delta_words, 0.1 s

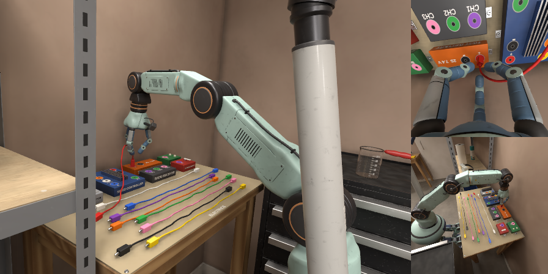R -247 261 1001, -8 99 7, -94 -5 -33, 22, tips 0 -19 147, 16 9 146, -17 10 147. Base. Camera 356, 1 19 98, 100 -8 0

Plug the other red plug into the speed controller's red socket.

R right 8 up 20 near 29 cw 7 tipright 2 open 1t500500500i500500500m500500500 B500500500
